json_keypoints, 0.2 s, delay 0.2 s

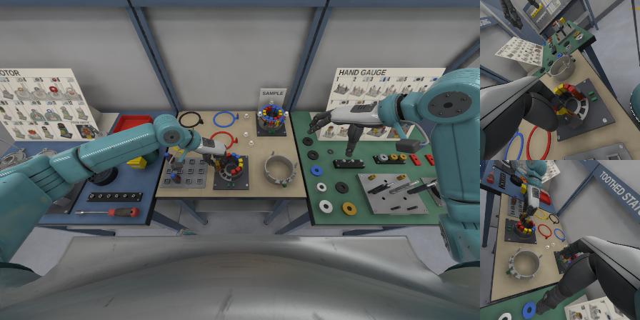R 388 -254 252, 0 0 -100, 71 71 0, 96, tips 15 -12 123, 21 106 124, 4 106 125. L 407 82 94, 0 -1 -100, -25 97 -1, 3, tips 15 -33 124, 16 -56 126, 7 -45 63. Base. Camera 110 0 613, 51 0 -86, 0 -100 0
{"right": {"points": [387.9, -253.7, 372.3, 346.9, -294.9, 252.3, 428.9, -212.8, 252.2], "thumb": [15.2, -12.0, 123.1], "index": [21.2, 105.7, 124.2], "middle": [4.1, 106.3, 125.3]}, "left": {"points": [407.0, 83.1, 213.5, 404.1, 93.5, 93.5, 409.8, 71.3, 93.6], "thumb": [15.3, -32.8, 124.1], "index": [15.9, -56.5, 126.1], "middle": [6.7, -44.9, 63.0]}, "base": [0.0, 0.0, 0.000]}

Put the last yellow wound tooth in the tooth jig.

{"right": {"points": [387.9, -253.6, 372.1, 346.9, -294.8, 252.1, 428.9, -212.7, 252.0], "thumb": [15.0, -12.0, 123.1], "index": [21.2, 105.6, 124.3], "middle": [4.0, 106.3, 125.3]}, "left": {"points": [408.2, 80.6, 210.6, 406.4, 85.4, 90.3, 411.5, 66.0, 91.1], "thumb": [17.0, -45.0, 120.3], "index": [17.9, -43.6, 121.6], "middle": [6.7, -45.0, 62.9]}}
